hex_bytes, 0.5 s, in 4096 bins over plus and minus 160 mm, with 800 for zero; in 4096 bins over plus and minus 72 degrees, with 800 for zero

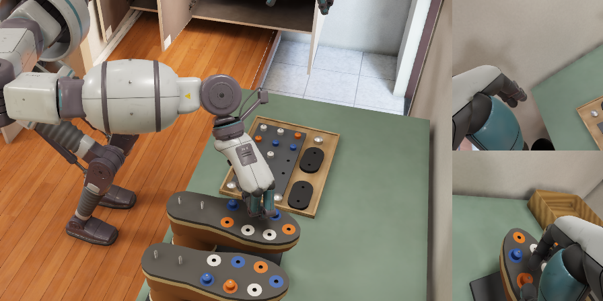R 56 877 754, 1 100 0, 42 0 -91, 12, tips 23 35 133, 26 81 135, 9 55 86. L 187 706 1304, 0 100 0, -97 0 26, 119, tips 22 14 152, 30 -130 154, 6 -130 154. Base. Camera 1052, 0 69 73, 100 0 0

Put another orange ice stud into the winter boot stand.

9FD4DA6BE7FD80575FEBD80180E8008027F48008007F3838800800800800800800000800800800800800800800800800800800800
